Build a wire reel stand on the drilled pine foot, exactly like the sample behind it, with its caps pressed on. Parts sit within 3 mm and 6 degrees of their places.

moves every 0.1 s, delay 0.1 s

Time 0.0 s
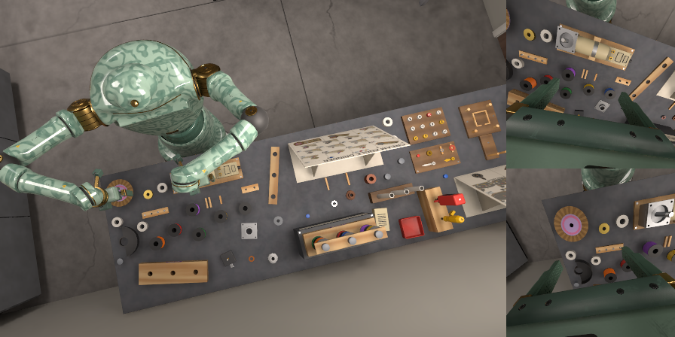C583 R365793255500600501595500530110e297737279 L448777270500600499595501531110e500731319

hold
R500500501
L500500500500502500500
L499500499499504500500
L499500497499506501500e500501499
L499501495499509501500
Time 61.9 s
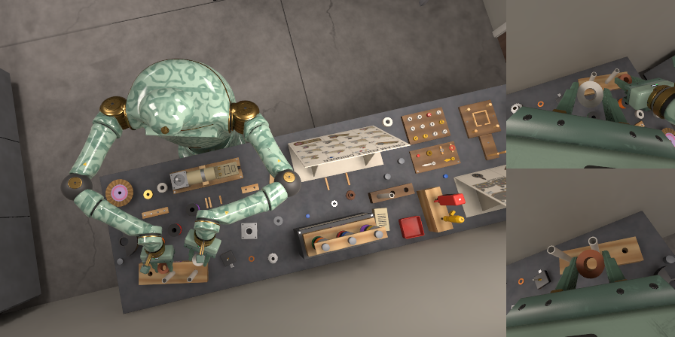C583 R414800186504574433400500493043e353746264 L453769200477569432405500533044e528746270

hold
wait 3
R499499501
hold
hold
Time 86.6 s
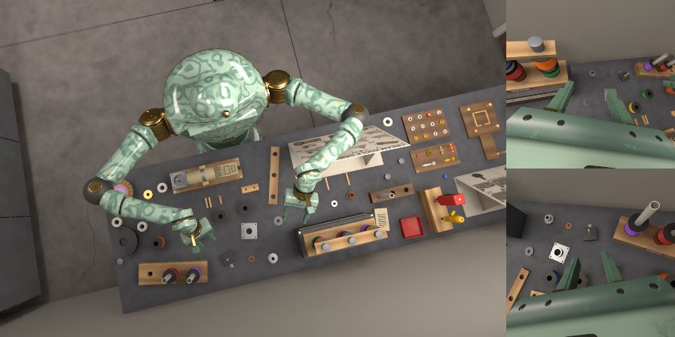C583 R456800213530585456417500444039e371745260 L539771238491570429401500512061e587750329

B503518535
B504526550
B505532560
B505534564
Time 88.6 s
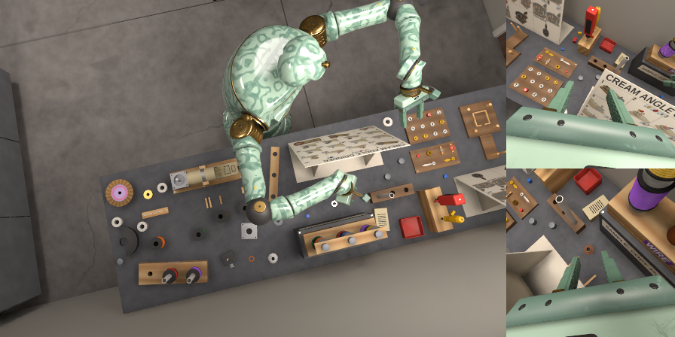C583 R602800264550585485472500404039e504745246 L651771334538570440415499447061e630750435

hold
hold
hold
hold
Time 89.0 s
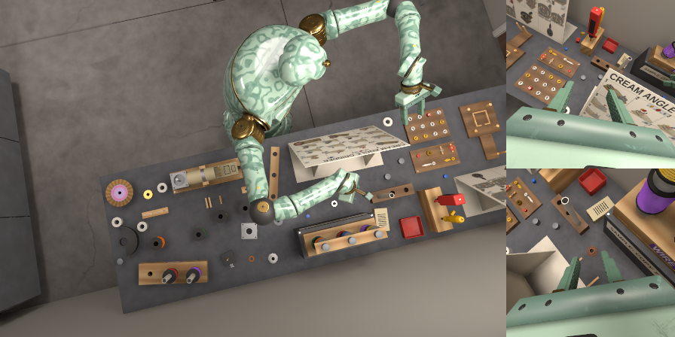C583 R603800264551585486472500404039e508745247 L651771335538570440416500446061e630750438

hold
hold
hold
hold
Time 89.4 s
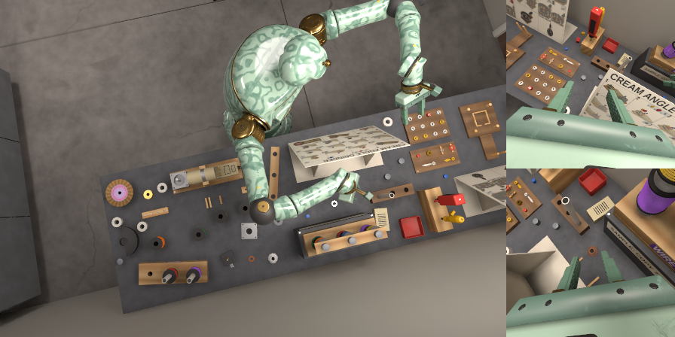C583 R603800264551585485472500404039e508745247 L651771335538570440416500446061e630750438

R511500500 L501513504501499501500
R523500500 L503527508502497502500
R534501500 L506540512503496503500
R541501499 L507547514504496503500
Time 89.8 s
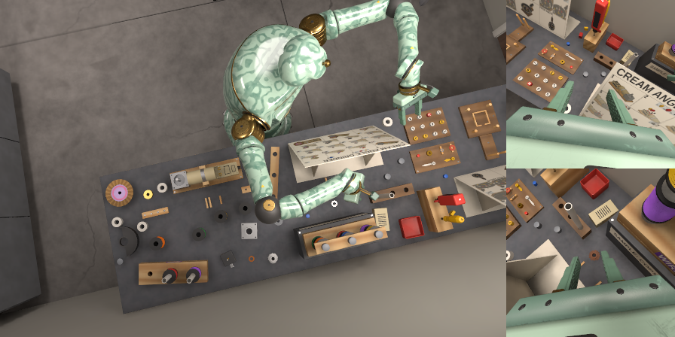C583 R610800264551585486472500404039e512745248 L652779338539572443417499444061e630753439

R544501499 L507550515505495503500
R544501499 L506551515505495504500
R544501499e537504518 L506551515505495504500
R543500500 L506550515505495503500
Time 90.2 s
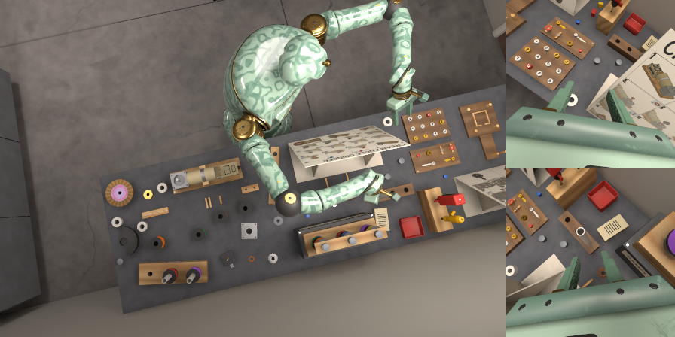C583 R629801264550585486472500404039e529747254 L655801344538578451422499438061e631762442

R536500500 L506550515505495503500
R527500500 L505549514504495503500e500516504
R516500499 L504542512504496503500
R506499499 L503531509503497502500
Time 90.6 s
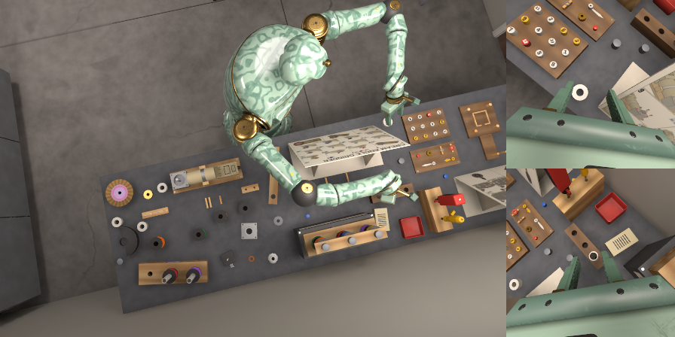C583 R643802264550585485472500404039e543750262 L658823350537583459427500432061e632770444

R502498500 L502518506
L500507503
L500501501500500501500
R499500500
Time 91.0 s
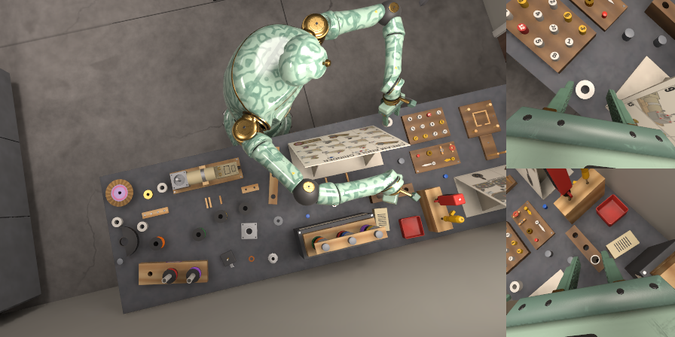C583 R644802264551585485472500404039e545750263 L658830353537585461428500431061e631773444

hold
hold
hold
R503514496 L504514499
R506528492 L507528498501499499500
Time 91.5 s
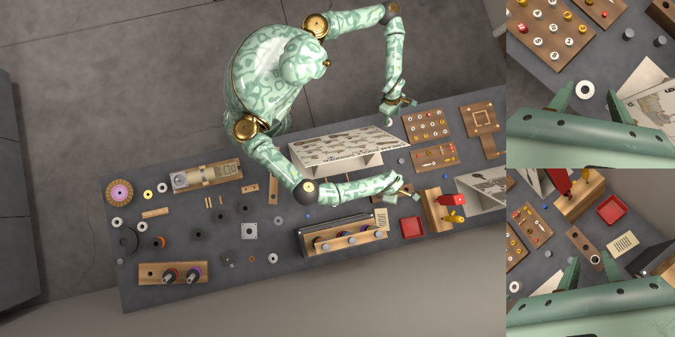C583 R644802264551585485472500404039e545751263 L659830352536585461428499431061e632773444

R505534494 L506531498
R501530498 L503525499500500500500
R499520501 L500516501
R499509501e501502500 L499508501
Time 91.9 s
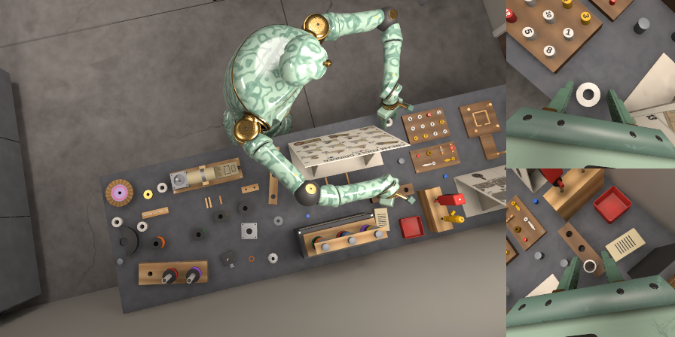C583 R646815261551585485472500404039e547758263 L661842352537585463428500430061e632779442

Re499499500 L499503500
R500500500 L499501500
hold
R499500501500500500460 L499500501500500500460
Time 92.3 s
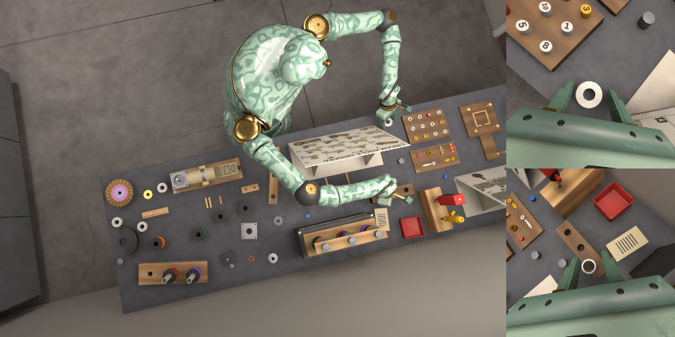C583 R646818261551585485472500404039e547759263 L661845352537585462428500430061e632780442

L500499500500500500460
L500499500500500500460
L499499500500500500490
L499499500500500500490
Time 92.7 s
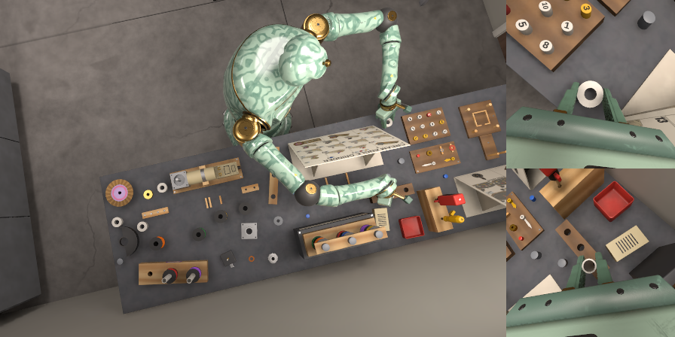C583 R646818261551585485472500404019e547759263 L661845352537585463428500430043e632780442

L500499501500500500490
hold
hold
L499499500
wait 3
R499492500 L499491500499500499500
